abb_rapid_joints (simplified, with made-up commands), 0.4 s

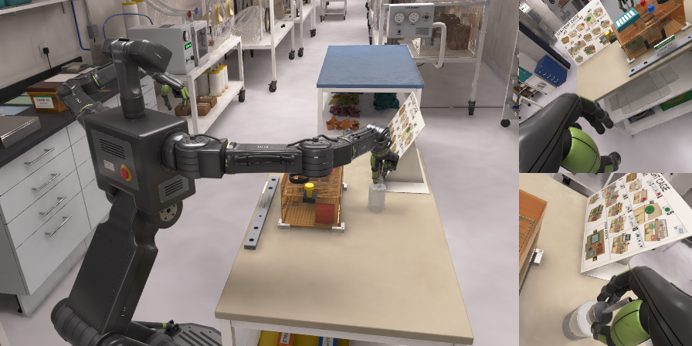R joints 90 59 -96 59 100 -48 -8, 617 -464 943, -1 4 -100, 99 11 0, 26, tips 15 27 124, 24 68 125, 6 68 124, -10 43 56, -22 42 51. L joints 115 79 -91 109 114 -75 -17, 412 309 1113, 0 0 -100, -65 76 0, 34, tips 15 -22 124, 24 -71 125, 6 -71 125, -10 -41 66, -22 -39 59. Torso joints 410. Base. Camera -691 -1115 1665, 67 61 -44, 65 -75 -5
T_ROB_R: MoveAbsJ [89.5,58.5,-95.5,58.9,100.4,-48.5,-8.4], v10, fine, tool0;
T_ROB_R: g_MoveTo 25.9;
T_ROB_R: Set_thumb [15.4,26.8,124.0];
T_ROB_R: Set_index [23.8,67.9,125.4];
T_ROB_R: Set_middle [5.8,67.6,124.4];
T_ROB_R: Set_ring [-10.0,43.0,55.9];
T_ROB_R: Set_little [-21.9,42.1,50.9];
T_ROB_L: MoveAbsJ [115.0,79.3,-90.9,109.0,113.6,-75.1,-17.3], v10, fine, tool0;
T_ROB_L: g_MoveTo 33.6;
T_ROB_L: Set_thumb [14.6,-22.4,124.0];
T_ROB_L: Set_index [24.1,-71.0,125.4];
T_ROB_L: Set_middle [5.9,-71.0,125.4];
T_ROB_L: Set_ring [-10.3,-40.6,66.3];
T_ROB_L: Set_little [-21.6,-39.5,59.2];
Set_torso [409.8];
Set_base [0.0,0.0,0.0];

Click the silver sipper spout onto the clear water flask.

T_ROB_R: MoveAbsJ [87.9,58.8,-95.3,59.0,100.4,-47.0,-8.7], v30, fine, tool0;
T_ROB_R: g_MoveTo 11.0;
T_ROB_R: Set_thumb [16.5,44.9,118.9];
T_ROB_R: Set_index [22.0,56.9,122.4];
T_ROB_R: Set_middle [5.8,59.6,121.4];
T_ROB_R: Set_ring [-10.1,43.2,55.7];
T_ROB_R: Set_little [-21.1,41.4,50.7];
T_ROB_L: MoveAbsJ [115.0,79.2,-90.9,109.0,113.6,-75.1,-17.3], v10, fine, tool0;
T_ROB_L: g_MoveTo 33.9;
T_ROB_L: Set_thumb [14.7,-21.6,124.1];
T_ROB_L: Set_index [24.1,-71.6,125.4];
T_ROB_L: Set_middle [5.9,-70.9,125.3];
T_ROB_L: Set_ring [-10.3,-40.6,66.5];
T_ROB_L: Set_little [-21.3,-39.5,58.5];
